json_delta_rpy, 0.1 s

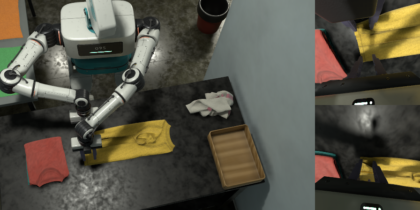R 457 -96 32, 29 0 -96, -3 100 -1, 39. L 571 -94 35, 14 0 -99, -4 100 0, 38. Base. Camera 1182 7 1882, -41 12 -90, 13 99 7

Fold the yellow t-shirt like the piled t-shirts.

{"left": {"position": {"x": -0.2, "y": 0.0, "z": -0.7}}}
